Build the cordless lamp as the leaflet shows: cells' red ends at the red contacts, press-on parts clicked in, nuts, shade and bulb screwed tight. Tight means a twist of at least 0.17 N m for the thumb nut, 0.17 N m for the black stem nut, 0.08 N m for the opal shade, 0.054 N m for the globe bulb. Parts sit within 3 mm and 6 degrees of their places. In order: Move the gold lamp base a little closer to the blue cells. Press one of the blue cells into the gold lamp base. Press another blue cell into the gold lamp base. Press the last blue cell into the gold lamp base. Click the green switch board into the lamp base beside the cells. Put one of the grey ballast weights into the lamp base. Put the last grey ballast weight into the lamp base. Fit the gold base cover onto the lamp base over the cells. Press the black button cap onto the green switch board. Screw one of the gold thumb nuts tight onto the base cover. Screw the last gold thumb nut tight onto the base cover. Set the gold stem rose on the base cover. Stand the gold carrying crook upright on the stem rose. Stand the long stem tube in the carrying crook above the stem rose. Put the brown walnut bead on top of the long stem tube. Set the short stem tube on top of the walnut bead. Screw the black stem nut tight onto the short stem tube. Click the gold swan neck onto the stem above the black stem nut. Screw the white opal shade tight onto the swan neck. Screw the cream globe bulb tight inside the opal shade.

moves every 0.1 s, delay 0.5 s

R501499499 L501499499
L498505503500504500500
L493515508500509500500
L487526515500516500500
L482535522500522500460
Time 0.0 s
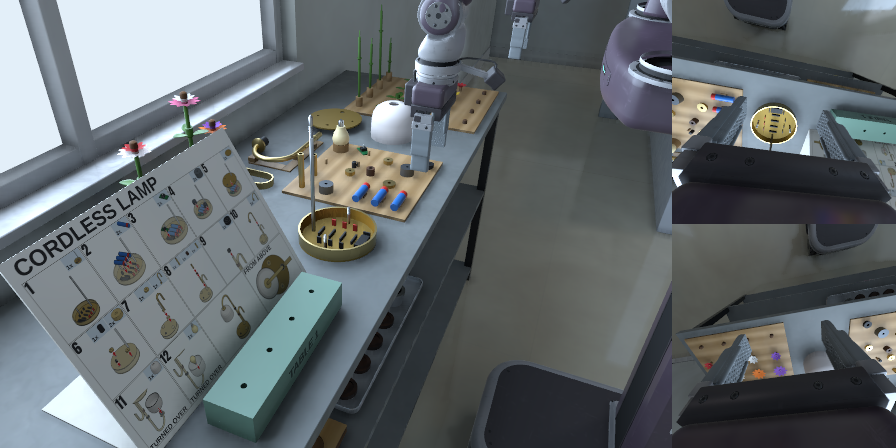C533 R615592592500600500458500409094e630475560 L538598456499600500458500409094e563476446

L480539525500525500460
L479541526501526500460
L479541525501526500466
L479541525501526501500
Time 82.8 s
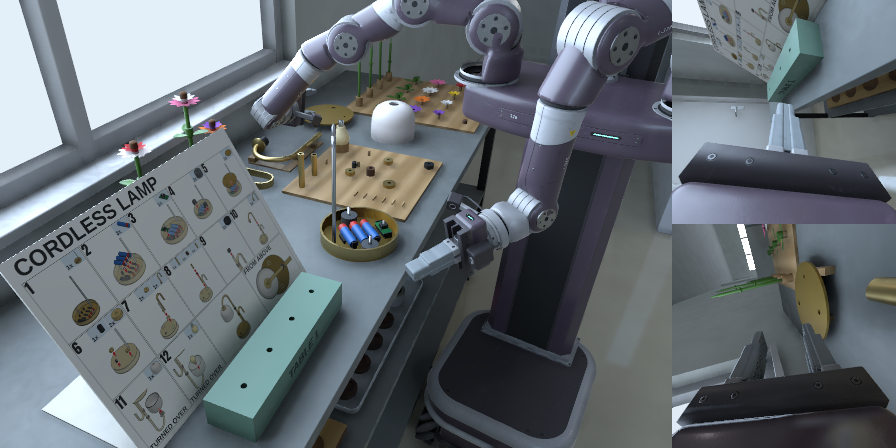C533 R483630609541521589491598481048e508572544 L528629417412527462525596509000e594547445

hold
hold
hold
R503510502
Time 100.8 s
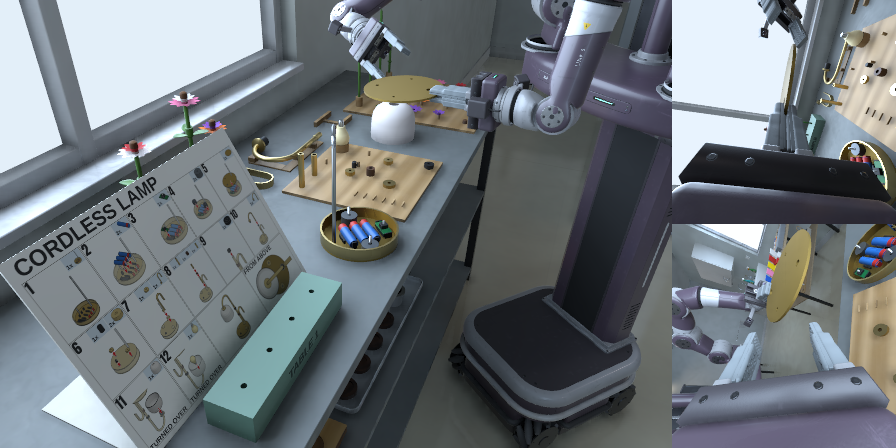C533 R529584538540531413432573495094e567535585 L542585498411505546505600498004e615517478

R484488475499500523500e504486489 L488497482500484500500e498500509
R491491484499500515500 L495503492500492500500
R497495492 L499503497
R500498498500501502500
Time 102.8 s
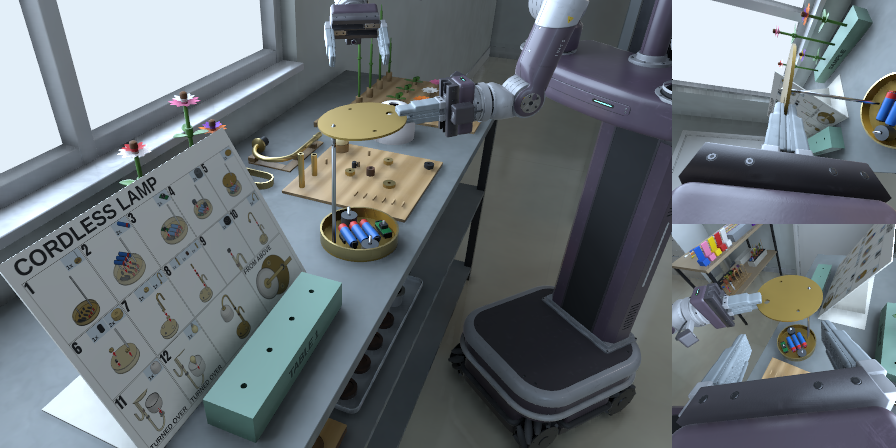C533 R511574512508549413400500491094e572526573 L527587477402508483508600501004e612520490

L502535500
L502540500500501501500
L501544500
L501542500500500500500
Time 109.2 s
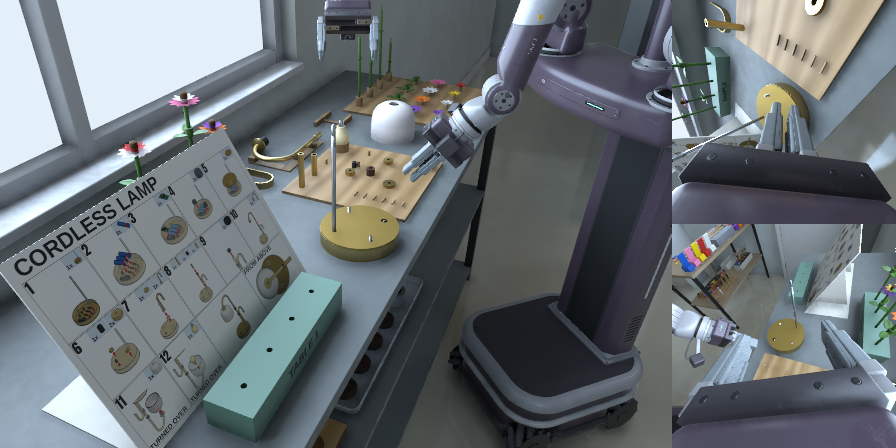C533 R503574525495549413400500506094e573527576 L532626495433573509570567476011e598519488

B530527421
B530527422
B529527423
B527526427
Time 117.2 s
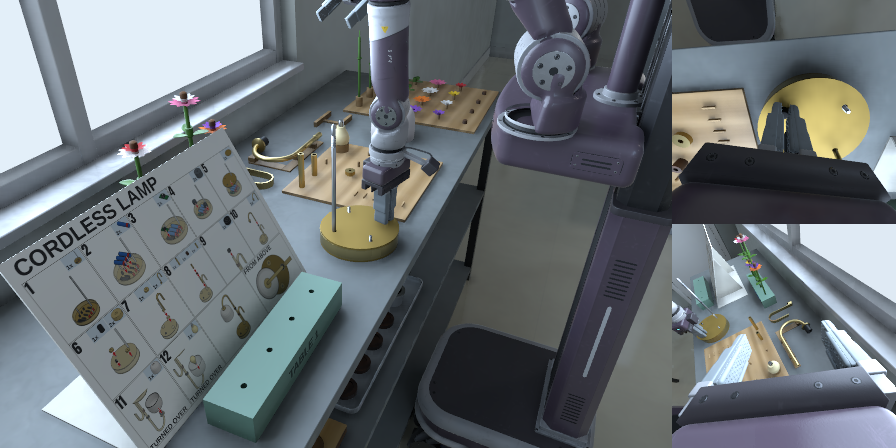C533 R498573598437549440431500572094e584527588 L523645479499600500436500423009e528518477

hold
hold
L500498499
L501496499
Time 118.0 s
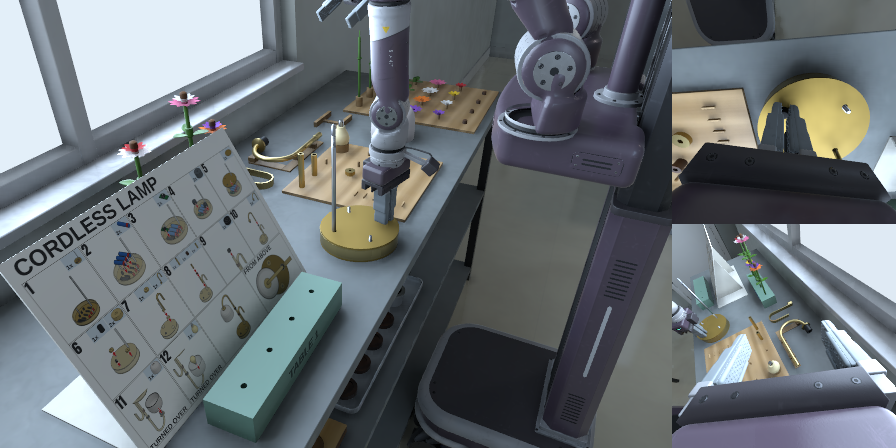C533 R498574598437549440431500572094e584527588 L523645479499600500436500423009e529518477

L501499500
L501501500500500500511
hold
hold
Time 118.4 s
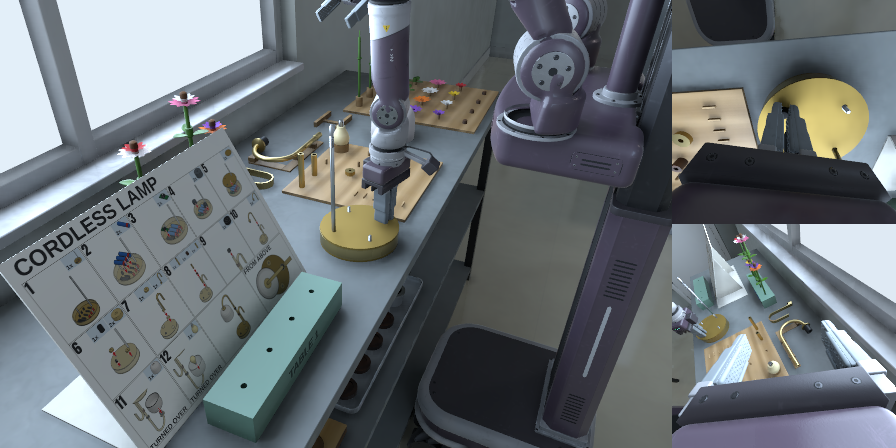C533 R498574598437549440431500572094e584527588 L523644479499600500436500423009e529517477

L501500500
hold
hold
hold
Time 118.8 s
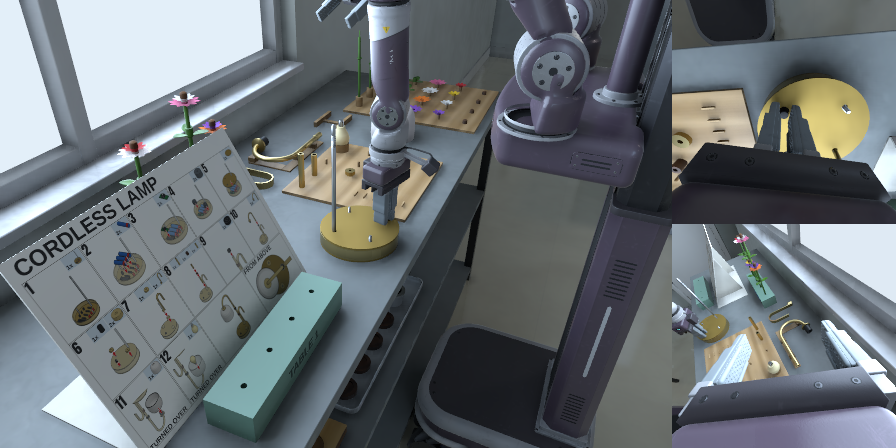C533 R498574598437549440431500572094e584527588 L523645479499600500436500423020e529518477

L501488500
Re499502500 L500478502e508480500
L497478515500499500500
L493483528500497500519
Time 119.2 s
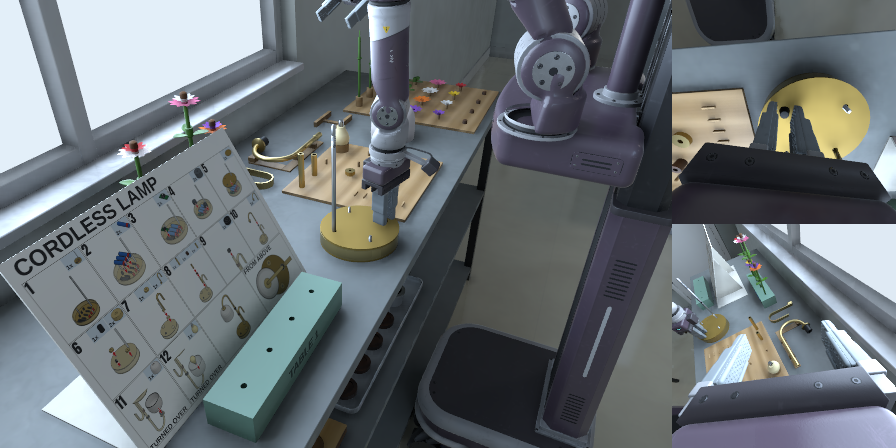C533 R498574598437549440431500572094e584527588 L523645479499600500436500423020e529518477

L491490534500495500500
L491497535500495500500
L492501536500496499500
L490502541500495500500
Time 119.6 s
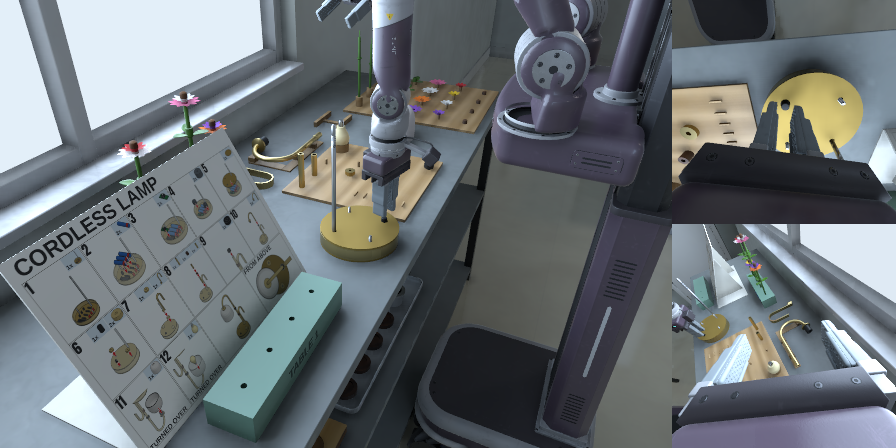C533 R498573598437549440431500572094e584528588 L523639480499600500436500423020e531513477

L489502547501494500500
L488502550501494500500
L487503550501494500500
L488503549500494500500
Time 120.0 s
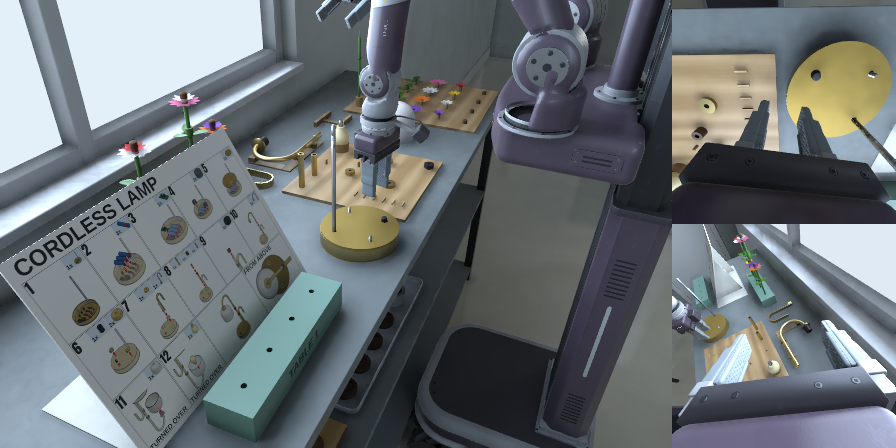C533 R498574598437549440431500572094e584528588 L518636497500600500442500419039e535511489

L488503549500494500500
L489505544501494500500
L491508536501495500500
L495511521
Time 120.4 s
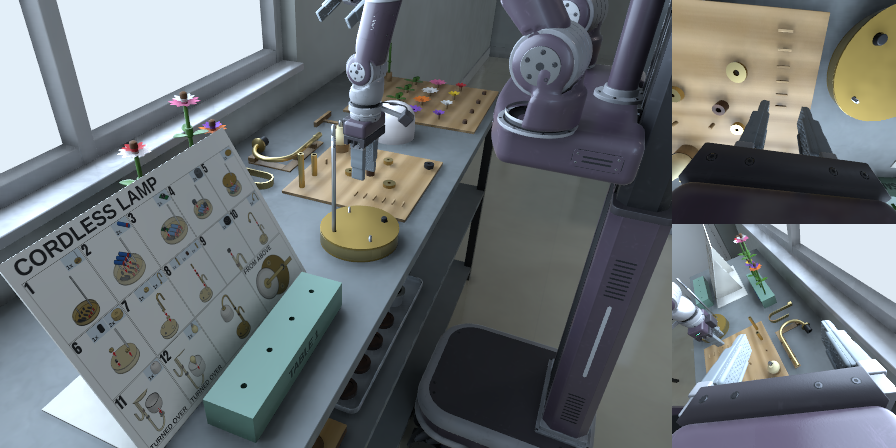C533 R498574598437549440431500573094e584528588 L513637519500600500450500414039e536516501

L498513507501499501500
L500509500
hold
hold
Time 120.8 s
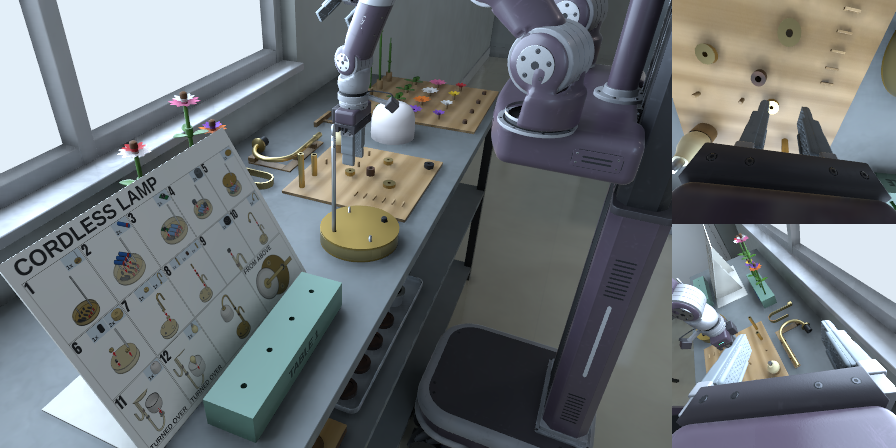C533 R498574598437549440431500573094e584527588 L508639538500600499457499410039e536524511

L500499499
L500500499
L500507499
L500514499
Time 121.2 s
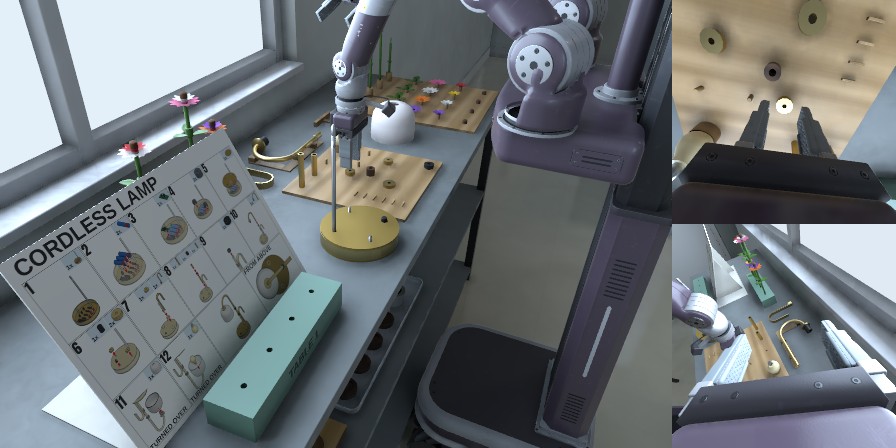C533 R498574598437549440431500572094e584527588 L508643540500600500458500409039e535527513

L500515499501500499500
L500512499
L501507498
hold
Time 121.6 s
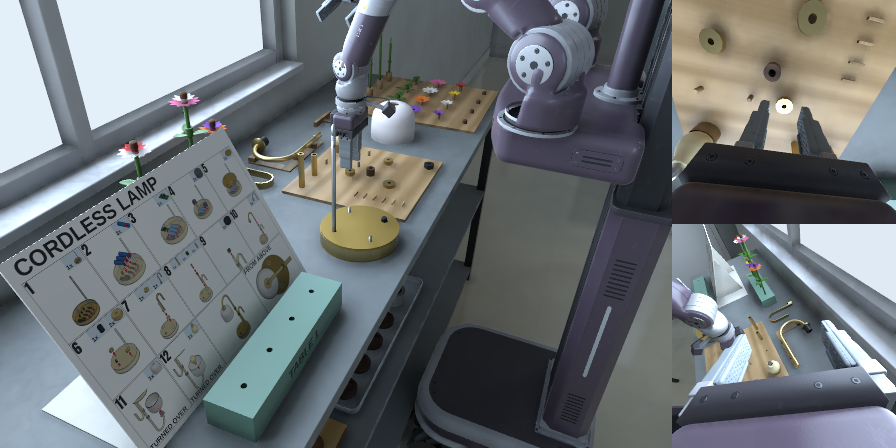C533 R498574598437549440431500572094e584528588 L508644540500600500458500409039e535528513

hold
L501499500500500501478
hold
L500499499
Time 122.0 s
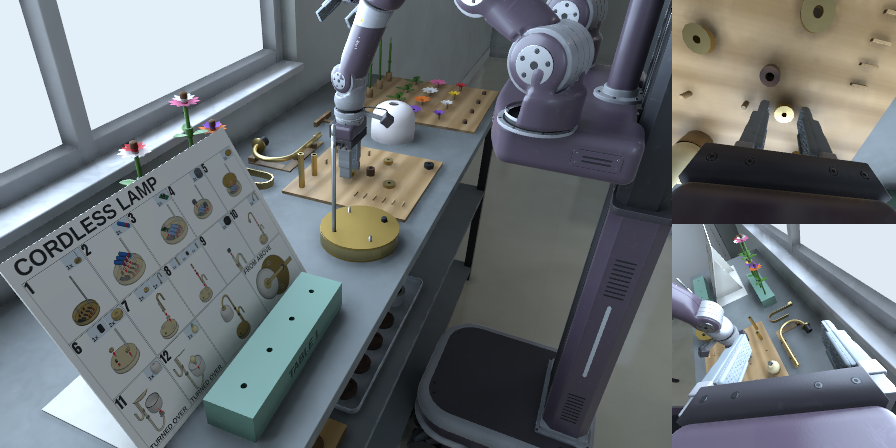C533 R498574598437549440431500572094e584528588 L508650540501600500458501409039e534532514

hold
hold
hold
L502488499
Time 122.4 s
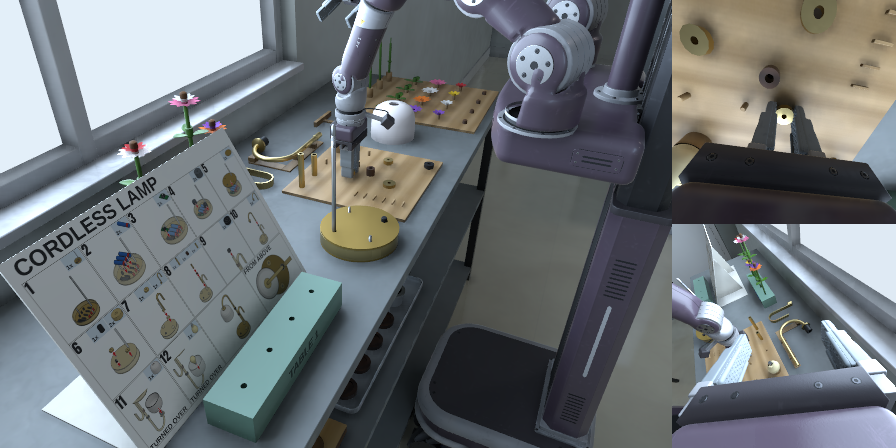C533 R498574598437549440431500572094e584527588 L508650540500600500458500409022e534533514

L505478496500497500500
L517478485500488500500
L529483472500478500500
L531487462500469500500
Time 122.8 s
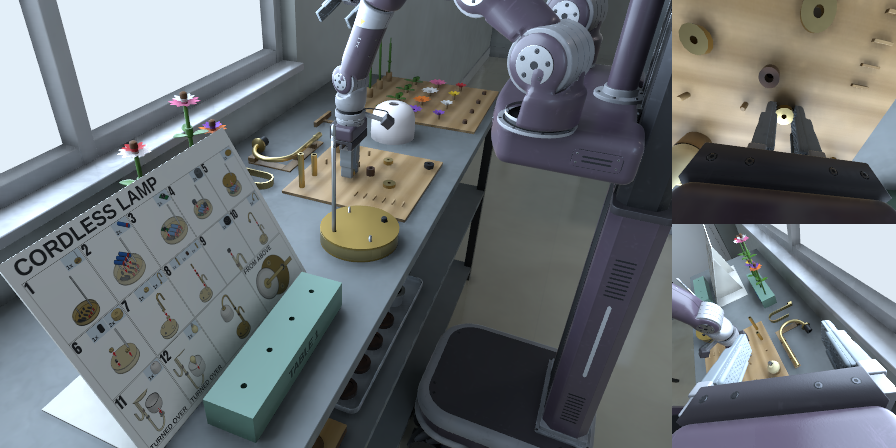C533 R498574598437549440431500572094e584528588 L508650540500600500458500409022e534533514

L526490455499462499500
L518492451499458499500
L511492448499456499500
L507491447500456500500
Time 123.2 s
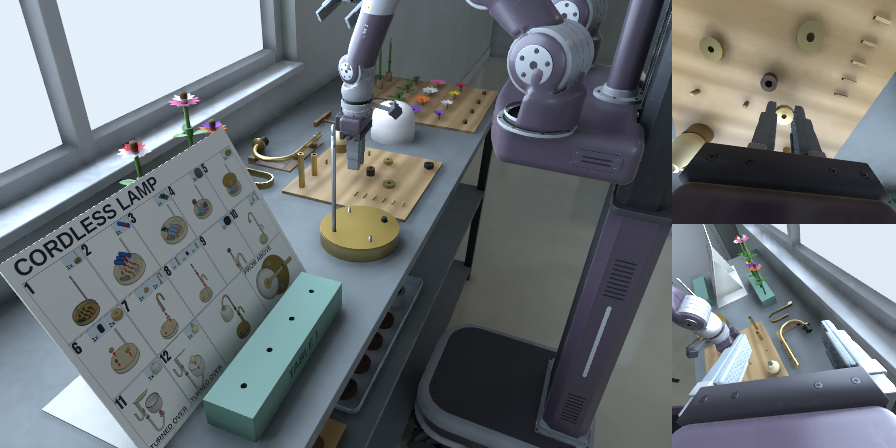C533 R498574598437549440431500572094e584527588 L513643536499600501470501405022e536525512

L506491448499456500500
L506491448499455500500
L506490447499455500500
L504490447499455500500
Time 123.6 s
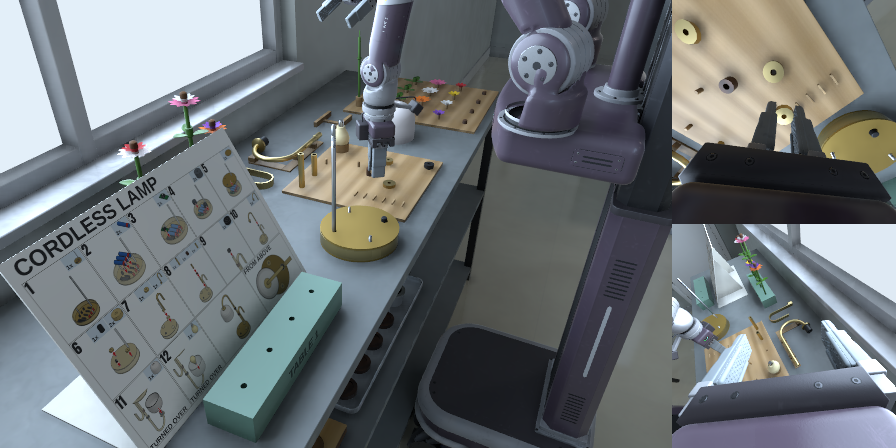C533 R498574598437549440431500572094e584528588 L522638516500600501527501404022e539515503

L501491448499455500500
L494492449499456500500
L486494452500459500500
L480498461499466500500
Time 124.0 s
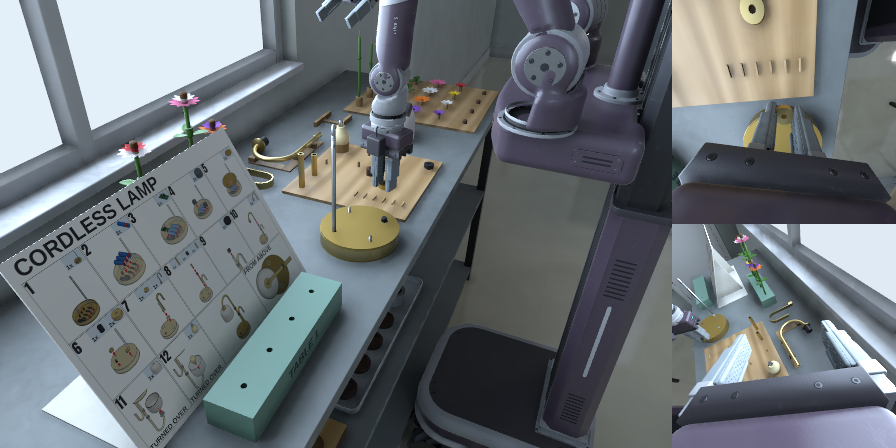C533 R498574598437549440431500572094e584528588 L525634491499600501586501449022e537508485

L478503471499475500500
L485508483499487500500
L494511493
L499507498500499501500
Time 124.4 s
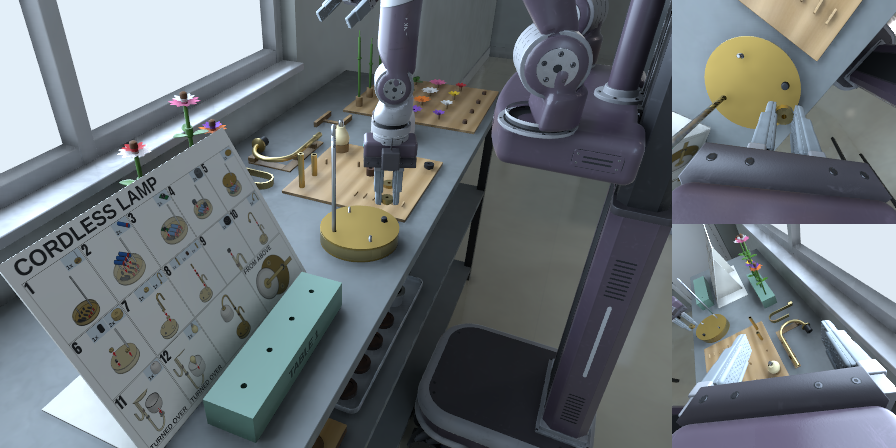C533 R498574598437549440431500572094e584528588 L522630469499600501599500511022e535504467

L501502500
hold
hold
hold
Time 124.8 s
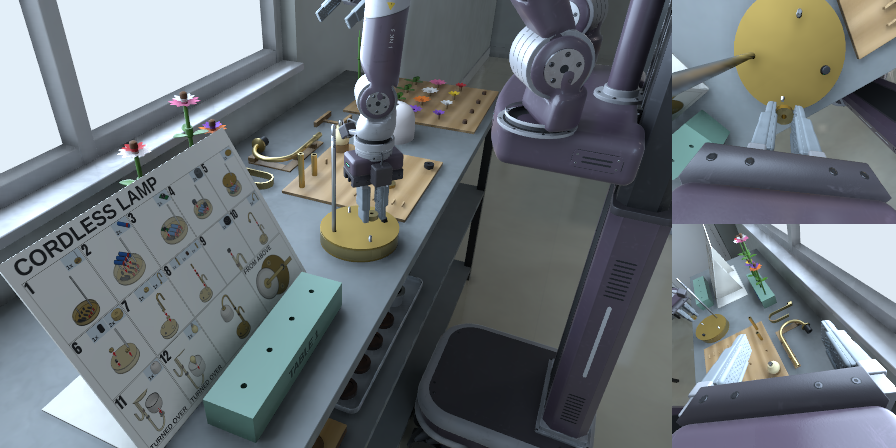C533 R498574598437549440431500572094e584528588 L515634461500600500594500534022e530508461

hold
hold
L501499500
hold
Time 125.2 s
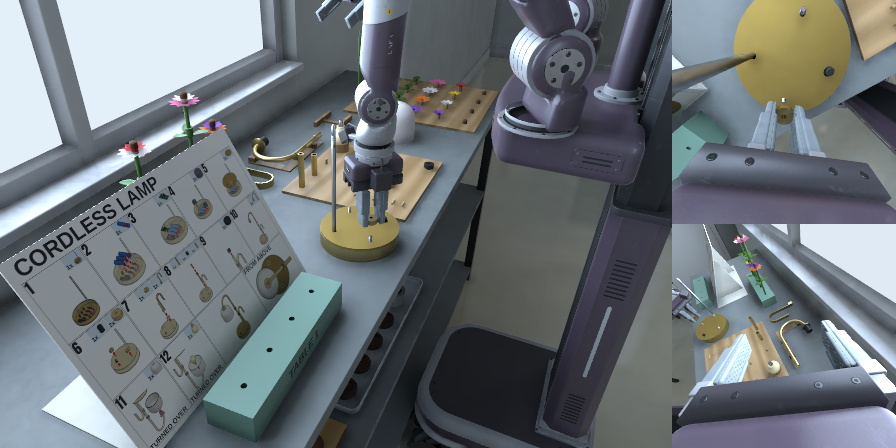C533 R498574598437549440431500572094e584528588 L515634461499600500594501534022e530509461

hold
L501506500
L501513500
L500515500
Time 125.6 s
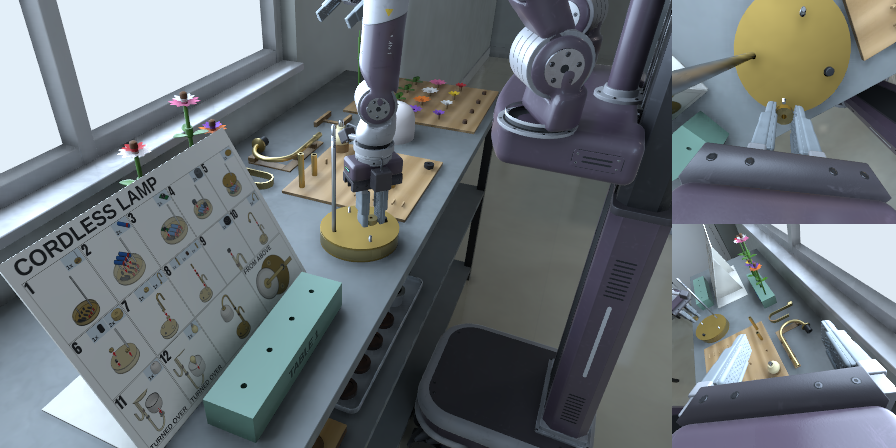C533 R498574598437549440431500572094e584528588 L515634461499600500594501534022e530509461

L500512499
L501509499
L501507500
L501506500
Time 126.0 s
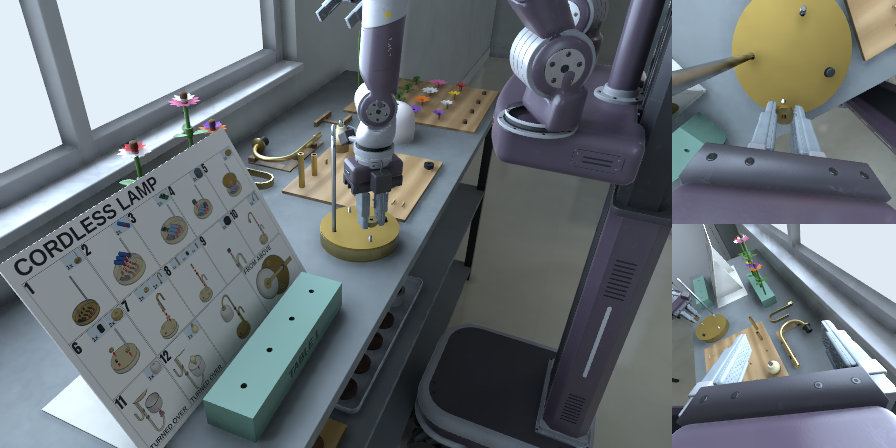C533 R498574598437549440431500572094e584528588 L515637461500600500594500534022e528511461

L501505500
hold
Le502504500
hold
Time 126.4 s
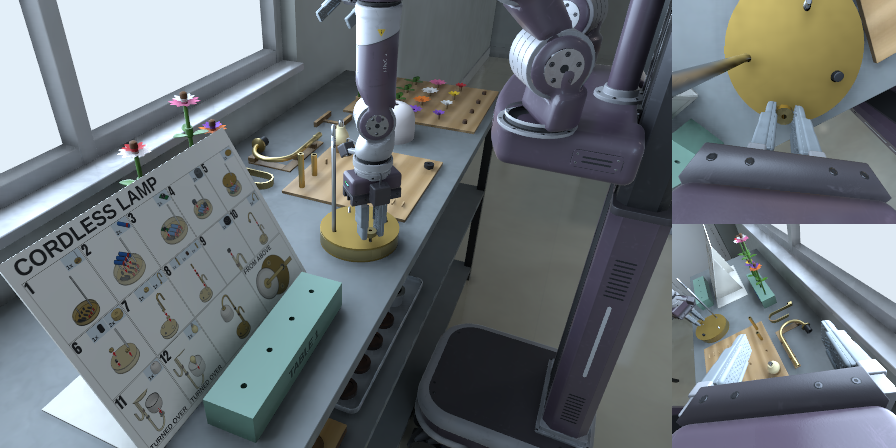C533 R498574598437549440431500572094e584528588 L515642461499600500594501534022e525516461

hold
L501502500500522500500
L501502500500544500500
L501502501500552500500
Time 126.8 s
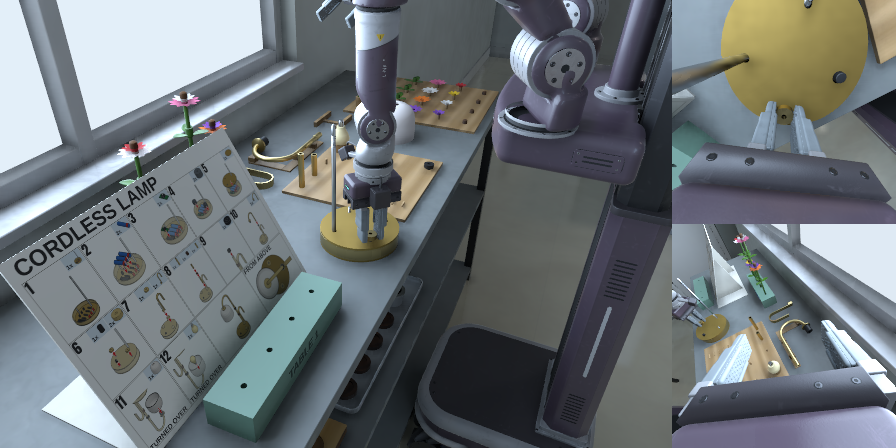C533 R498574598437549440431500572094e584528588 L515643461499600500594501534022e525517461

L502502501500552500500
L502502501500552500500
L502502500500553499500
L502502500501553499500
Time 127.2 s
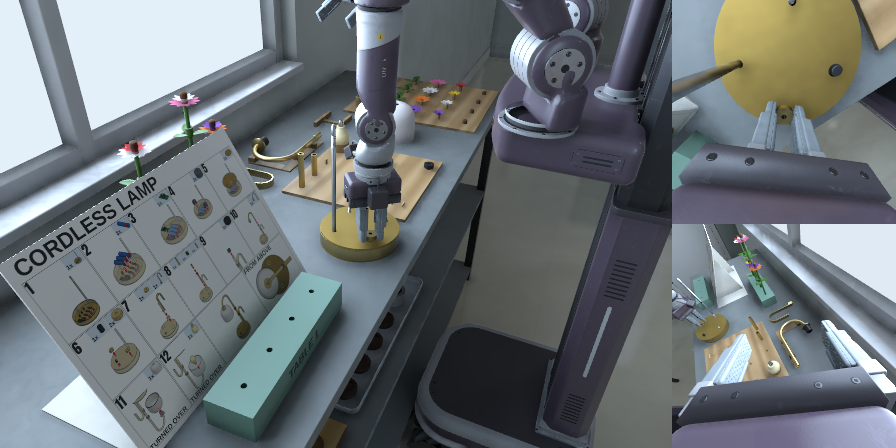C533 R498574598437549440431500572094e584528588 L515643461499600500599501512022e525517461

L503502500501552499500
L503502500500553500500
L503502500500553500500
L503502499500553499500
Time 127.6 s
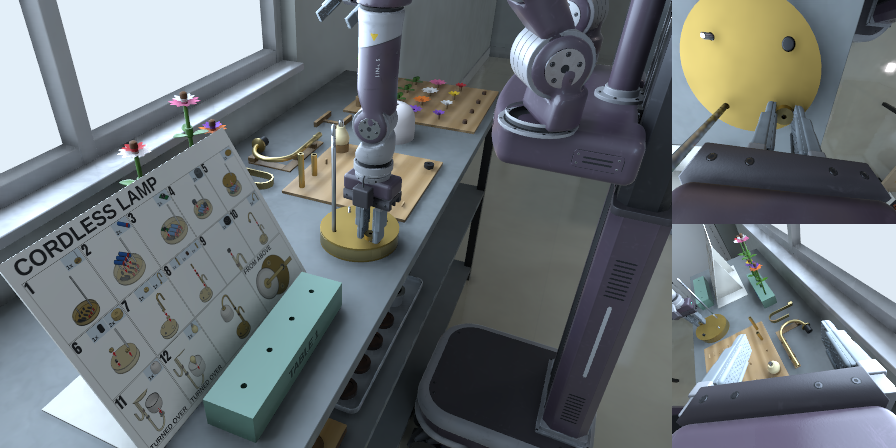C533 R498574598437549440431500572094e584528588 L515643461499600499579500439022e526517461

L503502499500553499500
L503502499500553499500
L503502499500552499500
L503502498500552499500
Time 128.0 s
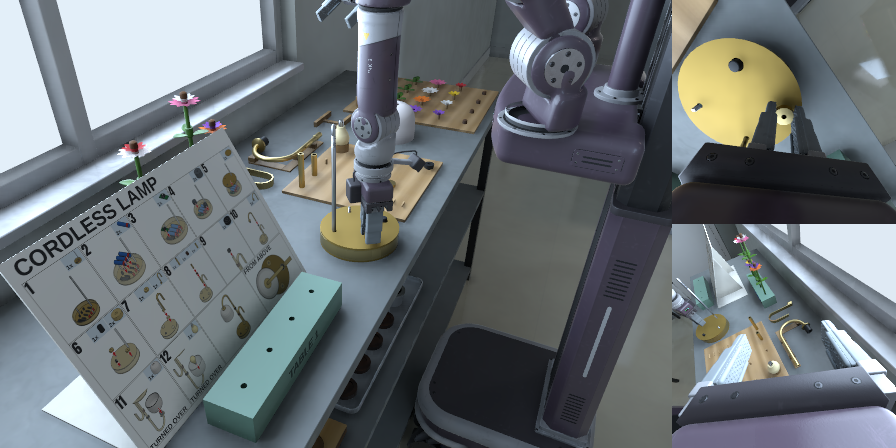C533 R498574598437549440431500572094e584528588 L515643461499600500512500401022e526517461

L502502498500553499500
L502502498500553500500
L502502498500553500500
L502502498499552500500
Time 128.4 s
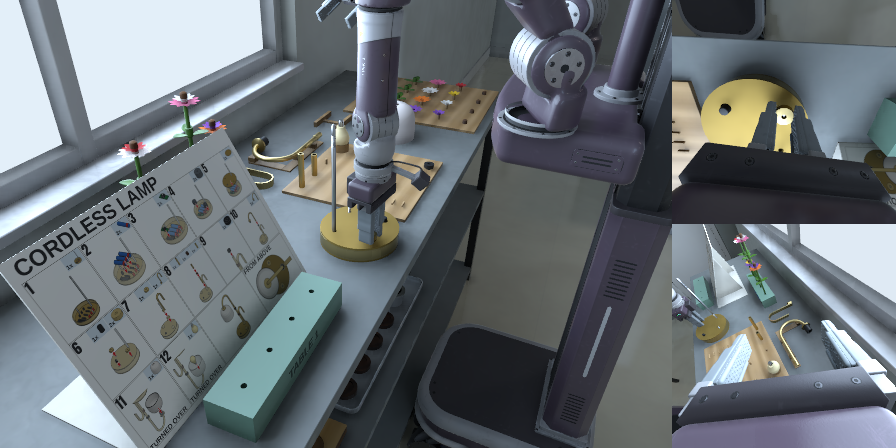C533 R498574598437549440431500572094e584528588 L515643461499600500438499422022e526517461

L501502498499553500500
L501502498500553500500
L501502498500553500500
L500502498499553500500
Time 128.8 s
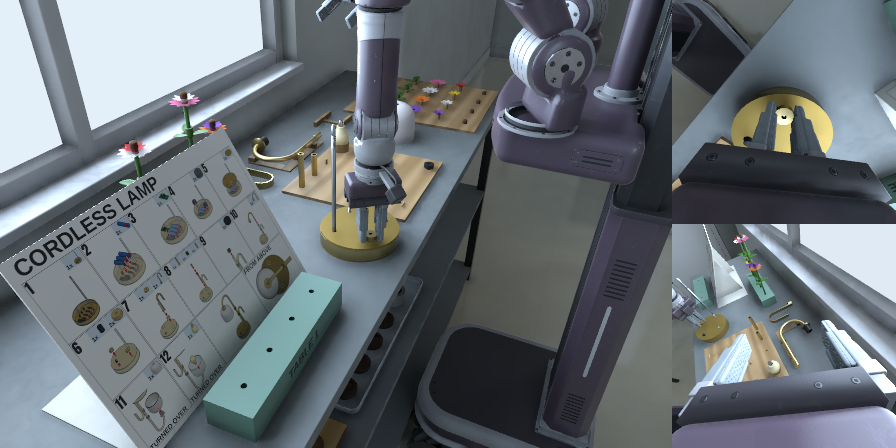C533 R498574598437549440431500572094e584528588 L515643461499600501401499489022e526517461

L500502498499549500500
L500502498500530500500
L500502498500511500500
hold
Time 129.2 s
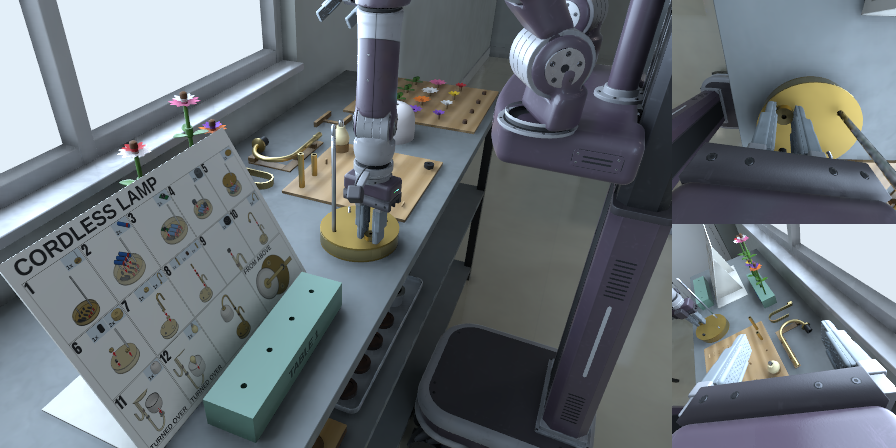C533 R498574598437549440431500572094e584528588 L515643461499600501422499563022e526517461

hold
L501501498499500500510
L501500499499497500508
L501499500500478500500
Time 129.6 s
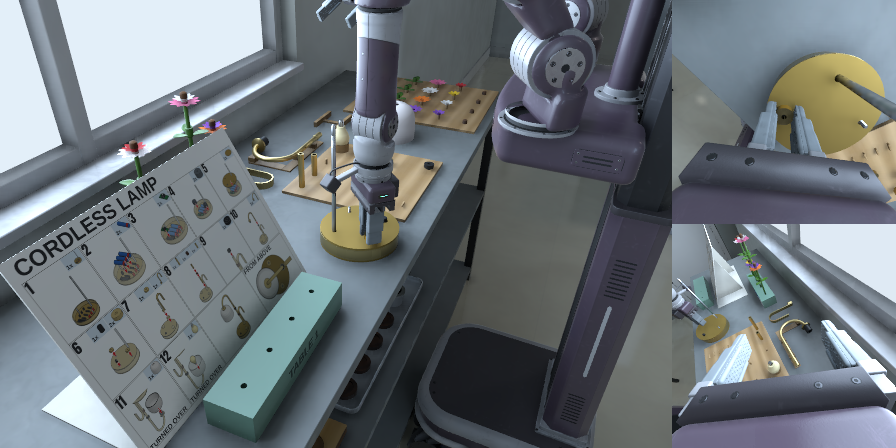C533 R498574598437549440431500572094e584528588 L515643461500600500469499595022e525517461

L501499500500459500500
L501499500500451500500
L501499500500449500500
L501500499499449500500
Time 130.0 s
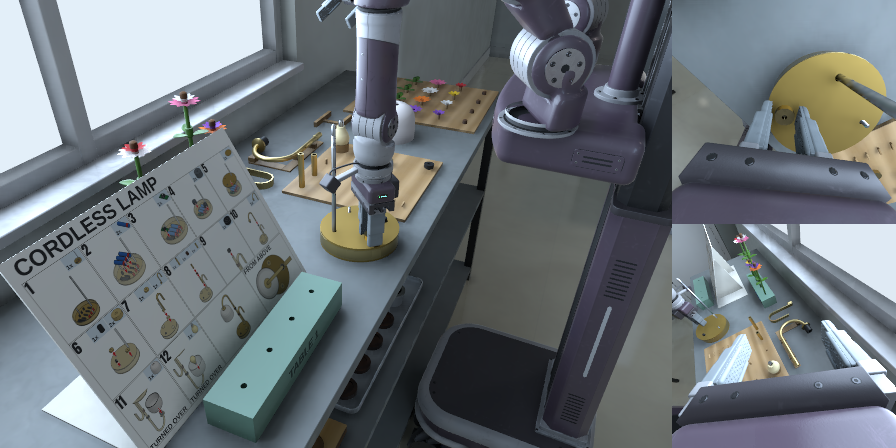C533 R498574598437549440431500572094e584528588 L515644461500600500468500595032e525517461

L501500499499449500500
L501499500500449501500
L501499500500449501500
L502500500500450500500
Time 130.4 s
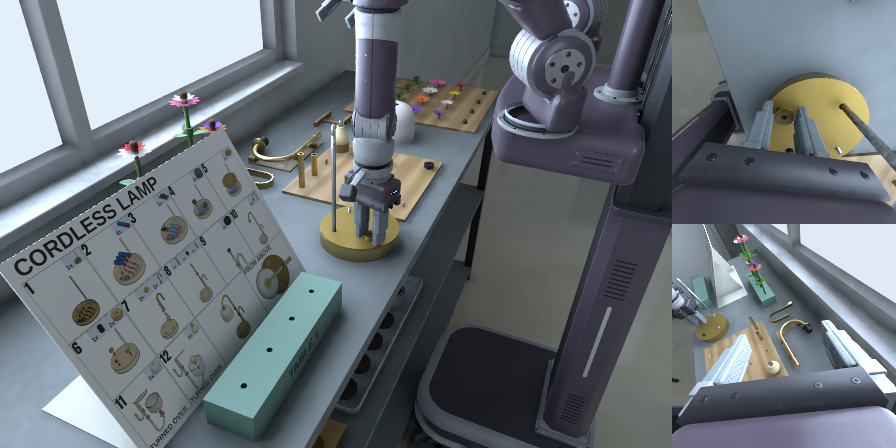C533 R498574598437549440431500572094e584528588 L515643461500600500414500551030e525517461

L502500500500450500500
L501500500500449500500
L501499500500449500500
L501499500500450500500
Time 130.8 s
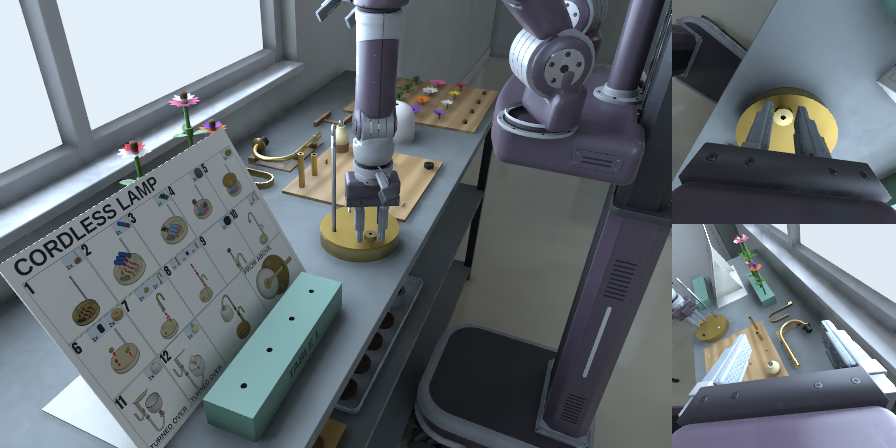C533 R498574598437549440431500572094e584528588 L515643461499600500403499475030e525517461

L502500500500450500500
L502500500500449500500
L501499499500449500500
L501499499500449500500
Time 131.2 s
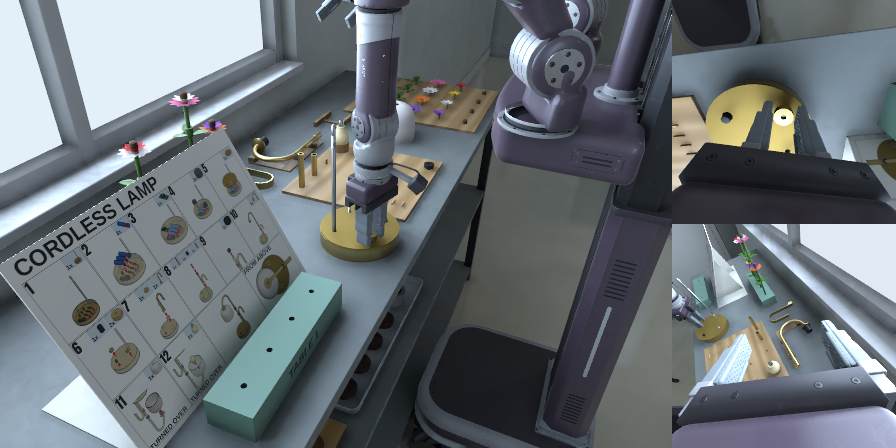C533 R498574598437549440431500572094e584528588 L515644461499600500441499419030e525517461

L501500500500449500500
L501500500500449500500
L501499500500450500500
L501499500500449501500
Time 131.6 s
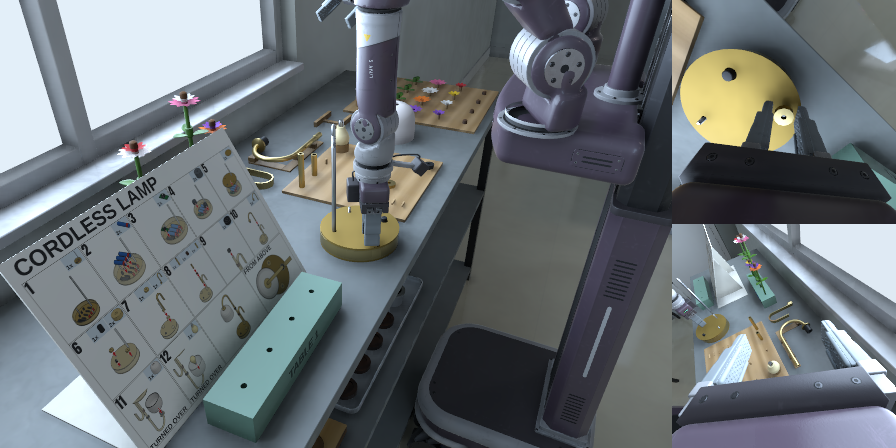C533 R498574598437549440431500572094e584528588 L515643461500600500525500403030e525517461

L501500500500449500500
L501500500500449500500
L501499500500453500486
L501499500500471500500
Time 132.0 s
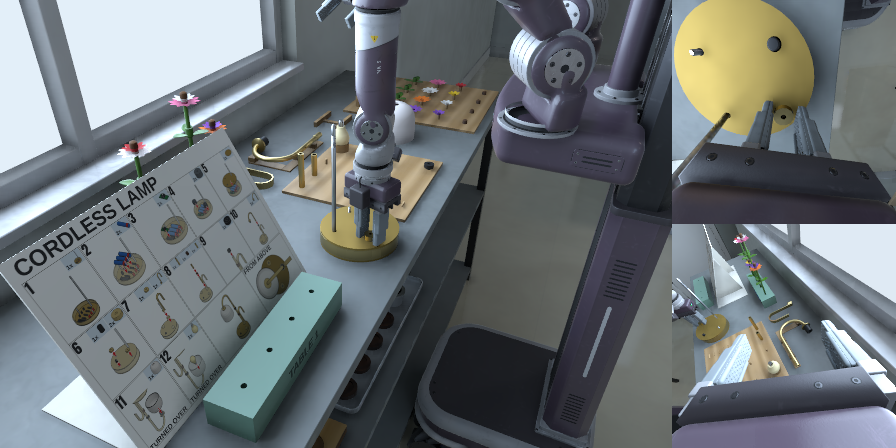C533 R498574598437549440431500572094e584528588 L515644461500600500580500441030e525517461

L501499500500494500500
L501499500500521501500
L501499500500542500500
L501499500500550500500
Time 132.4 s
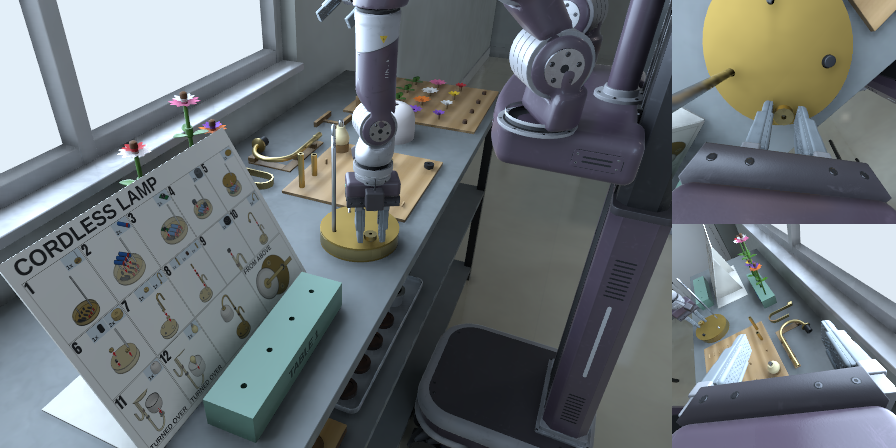C533 R498574598437549440431500572094e584528588 L515644461500600500597500522023e525517461

L501499500500552500500
L501499500500552500500
L501499499500551500500
L501499499500550500500
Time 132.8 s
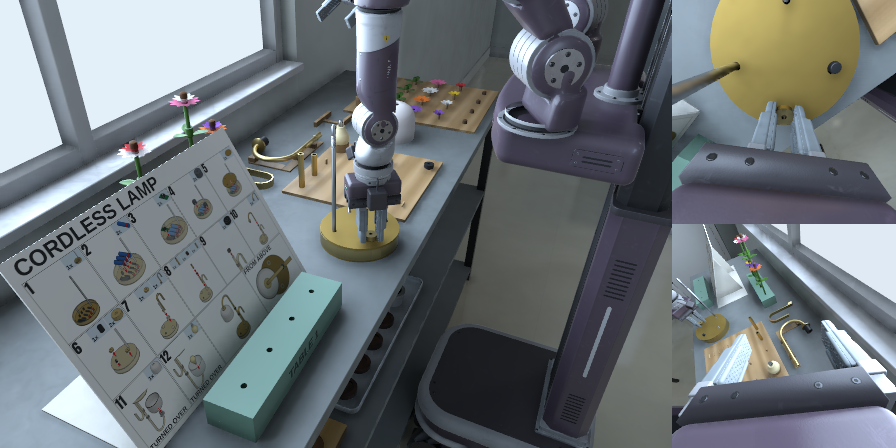C533 R498574598437549440431500572094e584528588 L515644461499600500600501509022e525517461

L501499499500551500500
L501499499500551500500
L501499499500550500500
L501499499500551500500
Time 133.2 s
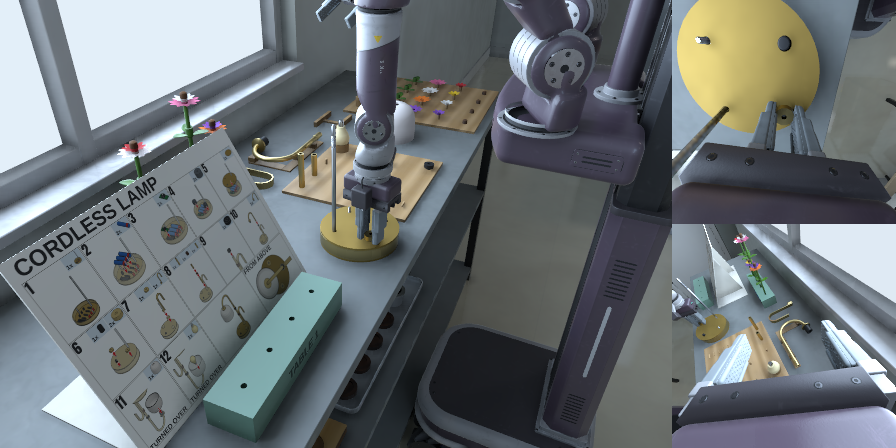C533 R498574598437549440431500572094e584528588 L515644461499600500576500435022e525517461

L501499499500551500500
L501499499500551499500
L501499499500551499500
L501499499500550500500
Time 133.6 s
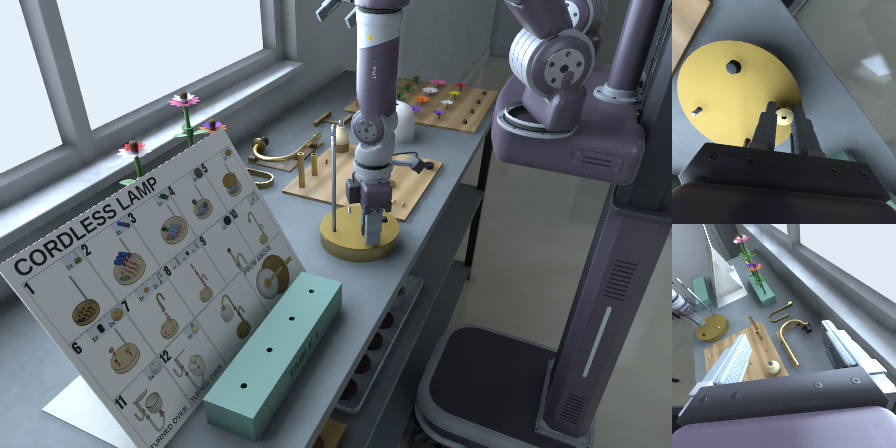C533 R498574598437549440431500572094e584528588 L515644461499600500508500400022e526517461

L502499499500551500500
L501499499500551500500
L501499499500551500500
L501499499500551500500
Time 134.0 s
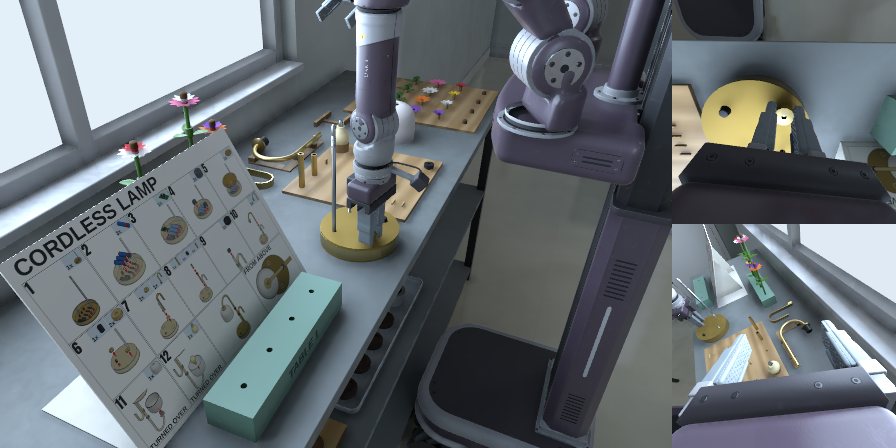C533 R498574598437549440431500572094e584528588 L515644461500600500428500431022e525517461

L501500499500551500500
L501500499500551500500
L501500499500551499500
L501500499500550499500
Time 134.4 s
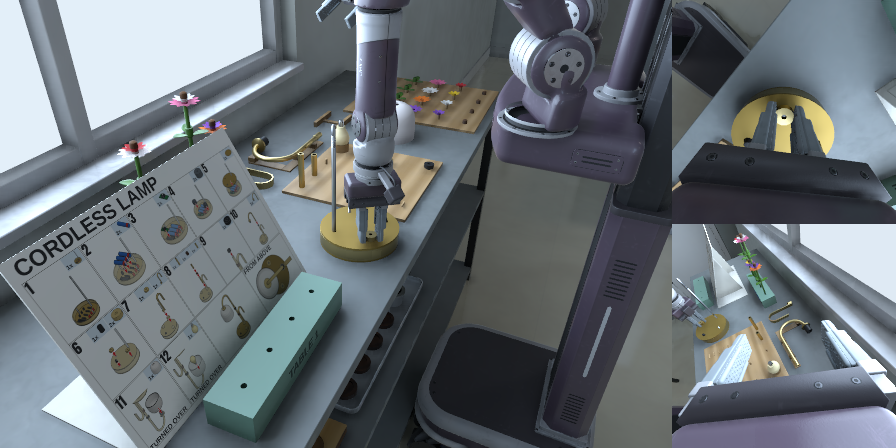C533 R498574598437549440431500572094e584528588 L515644461499600500400499492022e525517461

L501500499500547500500
L501500499500529500500
L501500499500510500500
hold
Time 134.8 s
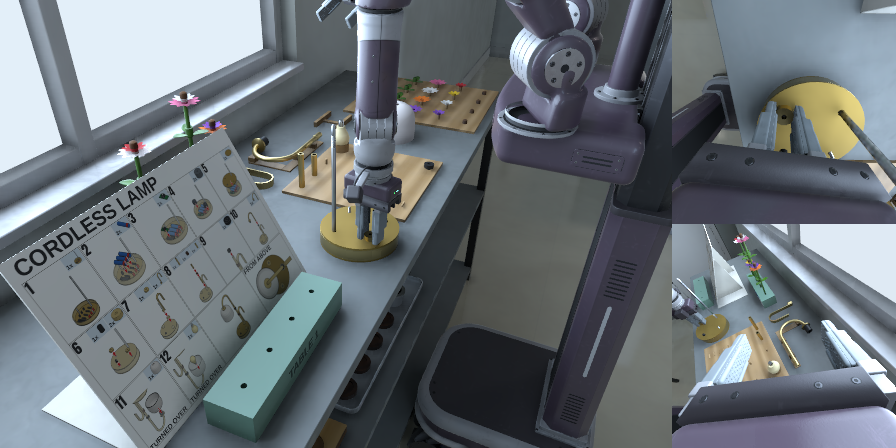C533 R498574598437549440431500572094e584528588 L515644461499600500431500572022e525517461

hold
L501500499500499500510
L501500499500495500508
L501500500500477500500
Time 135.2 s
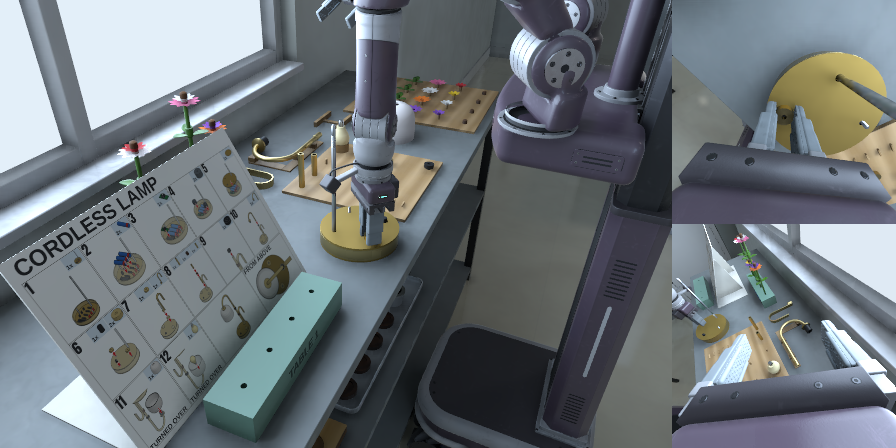C533 R498574598437549440431500572094e584528588 L515644461500600500469500595022e525517461

L501499500500459500500
L501499500500450500500
L501499500500449500500
L501499500500449501500
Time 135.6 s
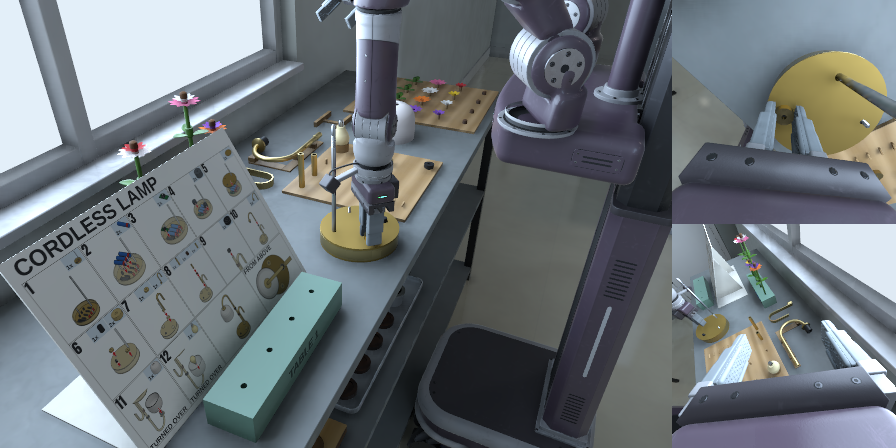C533 R498574598437549440431500572094e584528588 L515644461500600500469500595032e525517461

L501499500499449500500
L502499500500449500500
L501500500500449500500
L501500499500449500500
